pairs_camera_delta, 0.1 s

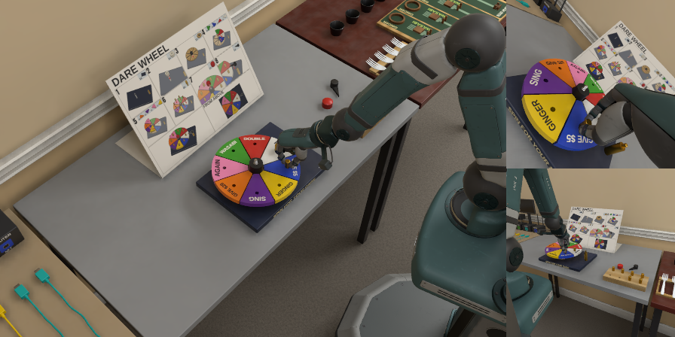R 90 -16 1460, -8 58 81, -87 -43 22, 0, tips 16 38 124, 16 60 125, 6 45 62. Base. Camera 1224, -1 -62 -78

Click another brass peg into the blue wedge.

position x=+1 y=+9 z=+11 rotation rx=-0.2 ry=+0.2 rz=-0.2 thumb thumb_x=+4 thumb_y=+28 thumb_z=-14 index index_x=+6 index_y=-29 index_z=-15 middle middle_x=+0 middle_y=+0 middle_z=+0 | base forward=+0 left=+0 turn_left=+0.0
